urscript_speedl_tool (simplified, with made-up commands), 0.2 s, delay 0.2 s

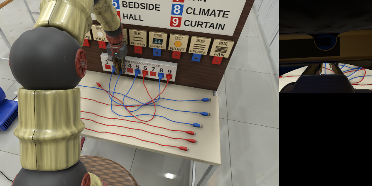R -110 719 815, 4 99 11, 97 -1 -24, 16. Camera 820, -1 74 67, 100 1 0

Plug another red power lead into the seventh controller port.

speedl(in_tool([-0.001, -0.001, -0.003, 0.00, 0.00, 0.00]), a=5)
rq_move(197)
